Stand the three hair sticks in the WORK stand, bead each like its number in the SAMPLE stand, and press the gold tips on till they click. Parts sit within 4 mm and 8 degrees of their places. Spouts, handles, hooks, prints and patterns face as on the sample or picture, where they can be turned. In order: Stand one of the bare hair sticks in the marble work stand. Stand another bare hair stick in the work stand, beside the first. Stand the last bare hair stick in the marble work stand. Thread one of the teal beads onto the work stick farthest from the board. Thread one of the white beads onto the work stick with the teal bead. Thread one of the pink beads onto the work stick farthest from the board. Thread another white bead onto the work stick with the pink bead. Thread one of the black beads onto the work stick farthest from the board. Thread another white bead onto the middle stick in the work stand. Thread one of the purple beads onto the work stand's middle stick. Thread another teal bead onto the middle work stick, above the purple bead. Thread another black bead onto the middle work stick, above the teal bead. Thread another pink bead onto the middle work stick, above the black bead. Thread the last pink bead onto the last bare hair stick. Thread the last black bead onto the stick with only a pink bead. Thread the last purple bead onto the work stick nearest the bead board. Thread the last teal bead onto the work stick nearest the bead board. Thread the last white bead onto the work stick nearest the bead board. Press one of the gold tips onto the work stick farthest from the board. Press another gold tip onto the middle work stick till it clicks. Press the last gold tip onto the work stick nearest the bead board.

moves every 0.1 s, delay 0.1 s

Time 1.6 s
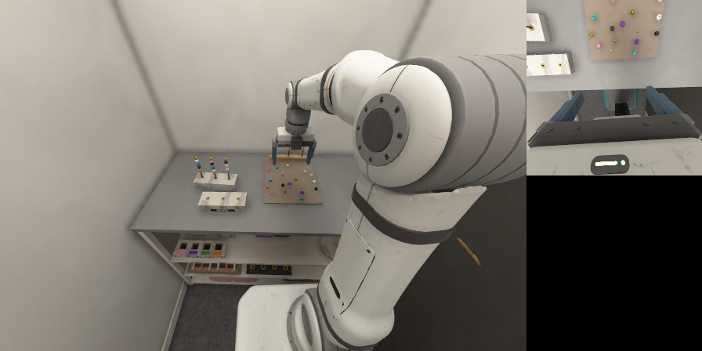C543 R524599376500600499600500504110e534516288

hold
R500497500
R500491500e500491500
R500483500e500482500
R500477500e500477500
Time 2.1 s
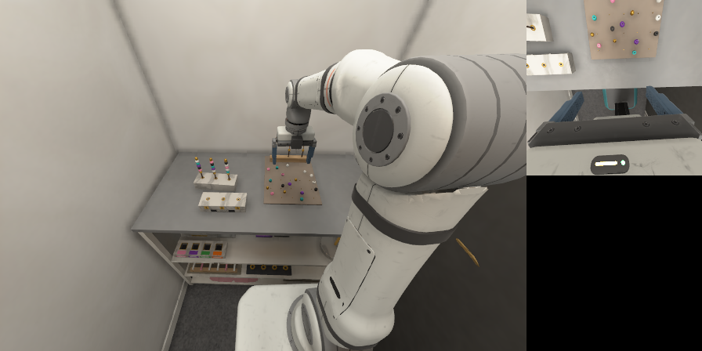C543 R524599376500600500600500504110e534516288

R500473500e500478499
R500474500e500479499
R500478500e500479500
R500480500e500479500
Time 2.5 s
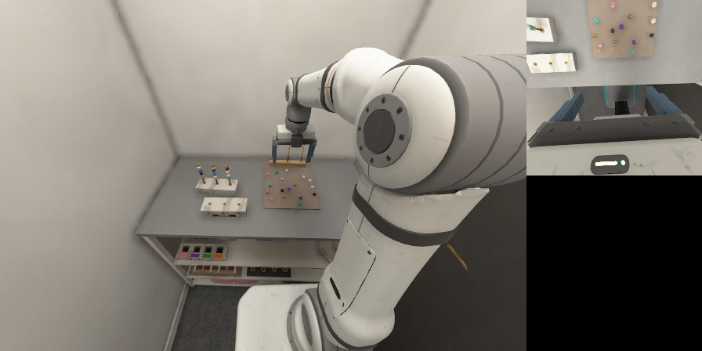C543 R524597377500600500600500504110e534516287

R500480500e500479500
R500481499e500479500
R500486499e500480501
Re500488501
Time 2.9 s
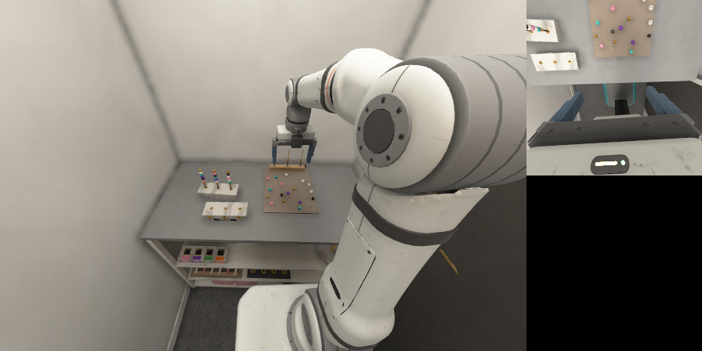C543 R524599376500600500600500504110e534516288

hold
hold
hold
hold
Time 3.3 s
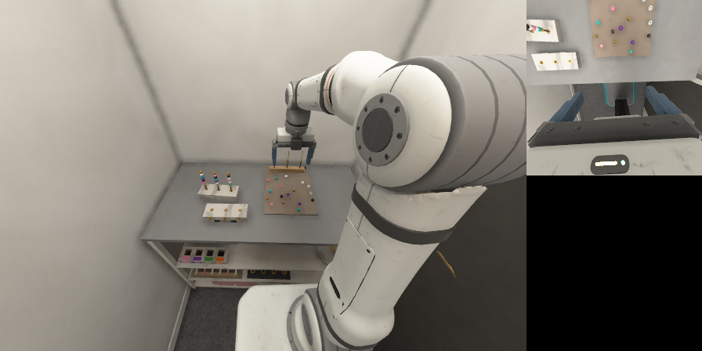C543 R524600376500600499600500504110e534516288

B501500500
B507500497
B517500493
B527500488
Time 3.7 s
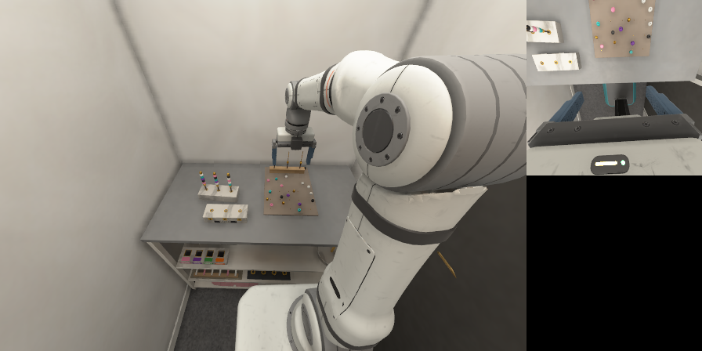C543 R524599377500600500600500504110e534516289

B531500484
B528500482
R500499499 B518499485
hold
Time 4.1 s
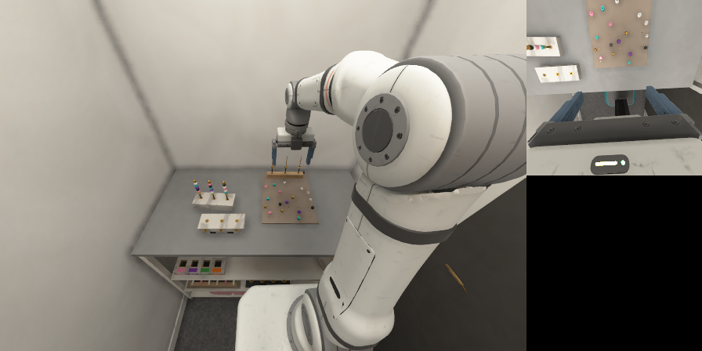C543 R524600376500600499600500504110e534516287

hold
hold
hold
hold
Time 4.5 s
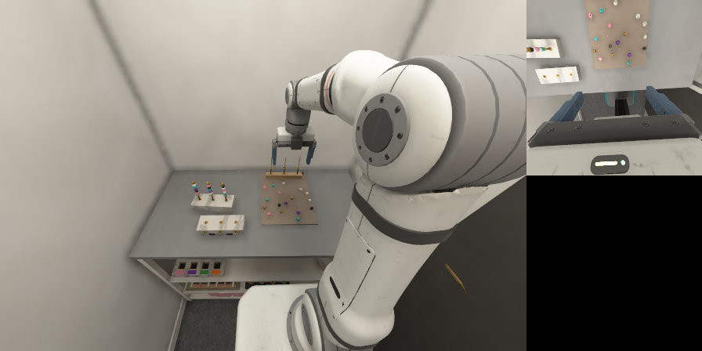C543 R524599376500600499600500504110e534516288

hold
hold
hold
R498506512500500500460 B500500500
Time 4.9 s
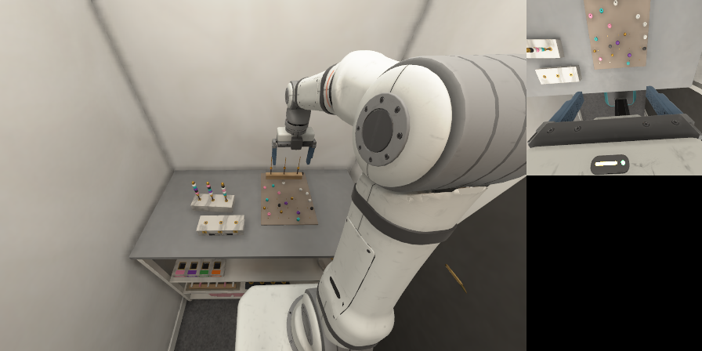C543 R524599376500600499600500504110e534516288

R495512524500500500460
R492519536500500500460
R490522542500500500460
R490523545500500500460
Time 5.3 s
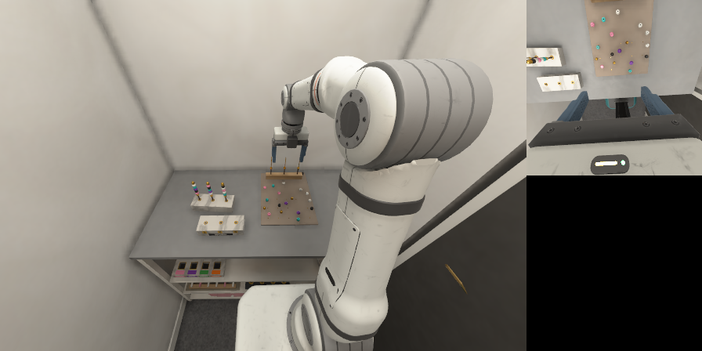C543 R521606390500600499600500504083e532520302

R490523546501500500460
R490523545501500500460
R490523544501500500460
R490523545501500500464
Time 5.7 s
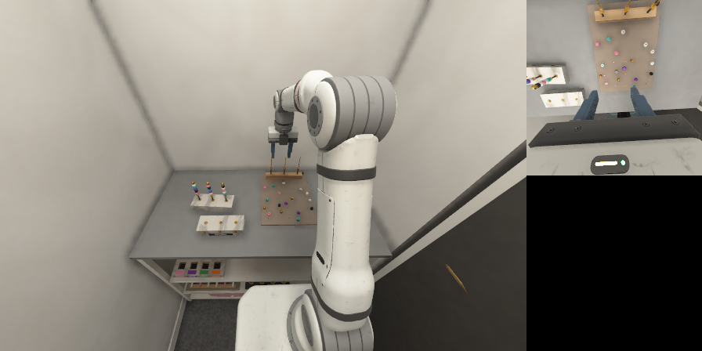C543 R516616409500600499600500503047e529530322

R491523546
R491523546
R490523545
R490523545500501500500
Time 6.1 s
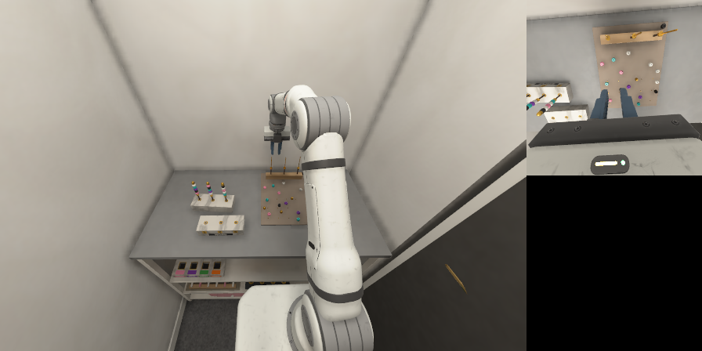C543 R512626429500600500600500503020e526544340

R490523545
R491523543
R491522540
R493519530
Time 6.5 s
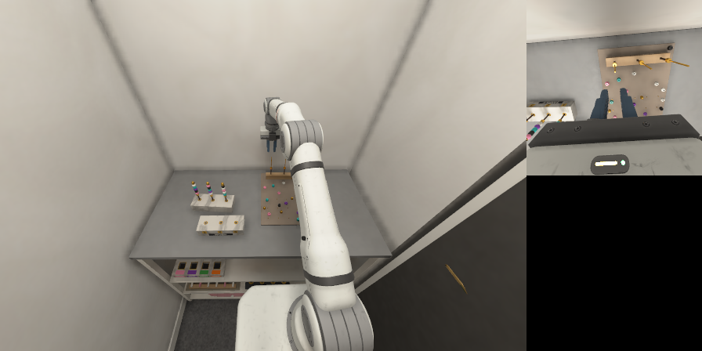C543 R508636447500600499600500503020e523566356

R496516519
R498508508
hold
R500498500501500500500
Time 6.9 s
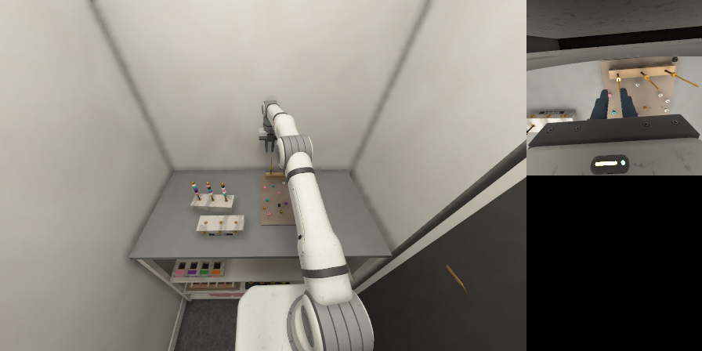C543 R507640452500600499600500503020e522576361

hold
R501500500
R504507497
R507513494
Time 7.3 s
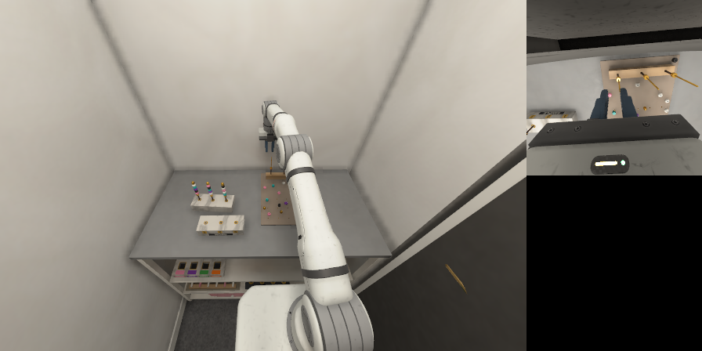C543 R507641451500600500600500503020e522574360

R508518492
R506521493
R503524496
R501526498
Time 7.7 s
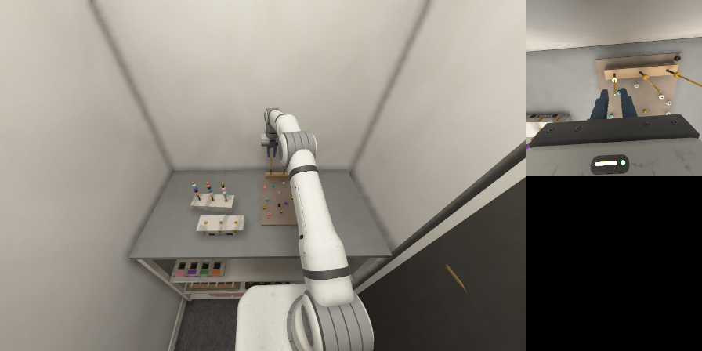C543 R510650449500600500600500503020e524572359

R501525499
R500520500
R500511500
R500504500
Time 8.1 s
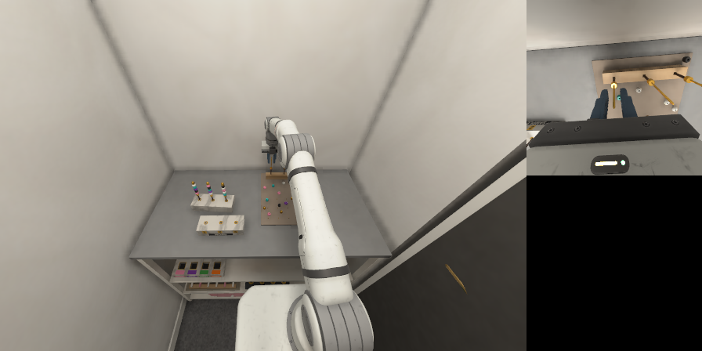C543 R510659449500600500600500503020e523575360

hold
R500499499500500500480
hold
hold
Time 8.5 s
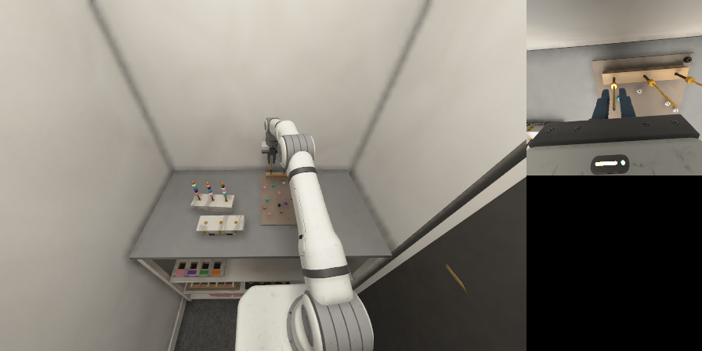C543 R510659449500600500600500503008e523575360

hold
hold
hold
R500487500
R500472500
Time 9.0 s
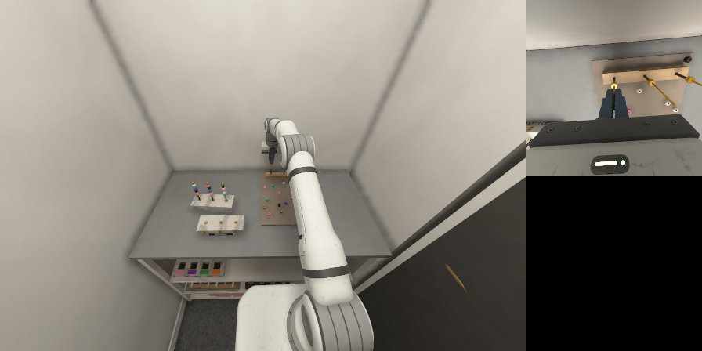C543 R510658449500600500600500503002e523574360

R499461498
R496461494
R485469484
R474481472
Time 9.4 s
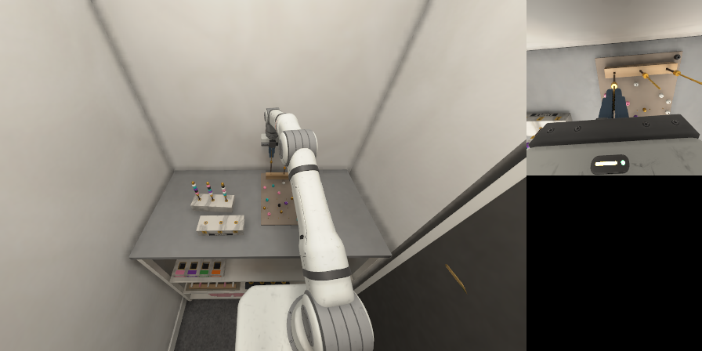C543 R508643447500600500600500502002e522566356

R466491463
R465497460
R465499460
R464499460
